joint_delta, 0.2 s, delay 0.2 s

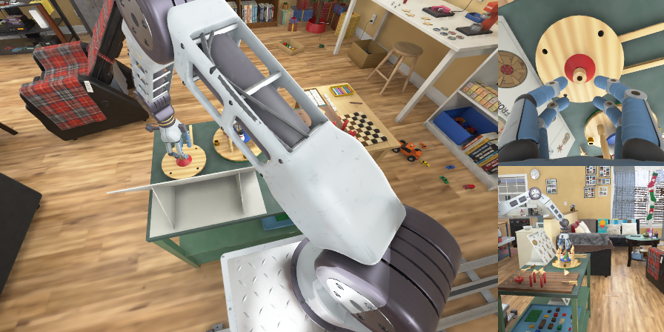R joints -32 59 83 -5 42 51, 776 322 89, -2 -8 -100, 97 -26 0, 39, tips 18 -27 147, 18 28 147, -18 27 147, -18 -28 147. Torso joints 504. Base. Camera 230 174 703, 55 -13 -82, -22 -98 0

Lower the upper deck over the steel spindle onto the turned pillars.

R501527501497472503494t500502500i500498500m500498500r500502500 B500500500
